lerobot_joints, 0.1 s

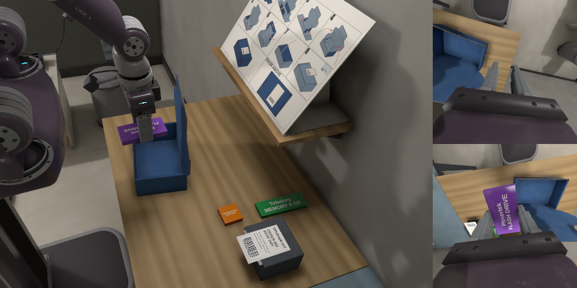R joints 0 -5 17 126 0 41 0, 320 -186 310, 1 0 -100, 0 100 0, 54. L joints 0 -19 39 114 0 46 0, 312 190 304, 0 0 -100, -1 100 0, 30. Torso joints 782. Base. Camera 217 -794 846, 31 65 -69, 92 -39 5
{"right_j1.pos": -0.1, "right_j2.pos": -5.4, "right_j3.pos": 17.4, "right_j4.pos": 126.1, "right_j5.pos": 0.0, "right_j6.pos": 41.2, "right_j7.pos": 0.0, "right_grip.pos": 57, "left_j1.pos": -0.1, "left_j2.pos": -18.9, "left_j3.pos": 39.3, "left_j4.pos": 114.1, "left_j5.pos": 0.0, "left_j6.pos": 45.7, "left_j7.pos": 0.4, "left_grip.pos": 32, "t1.pos": 782.0, "forward.pos": 0.0, "left.pos": 0.0, "turn_left.pos": 0.0}

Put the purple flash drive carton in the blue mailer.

{"right_j1.pos": 0.3, "right_j2.pos": -5.3, "right_j3.pos": 17.4, "right_j4.pos": 126.0, "right_j5.pos": 0.1, "right_j6.pos": 41.2, "right_j7.pos": -0.6, "right_grip.pos": 47, "left_j1.pos": -0.6, "left_j2.pos": -18.9, "left_j3.pos": 39.2, "left_j4.pos": 114.1, "left_j5.pos": -0.1, "left_j6.pos": 45.8, "left_j7.pos": 0.9, "left_grip.pos": 32, "t1.pos": 782.0, "forward.pos": -11.7, "left.pos": 29.7, "turn_left.pos": -2.3}
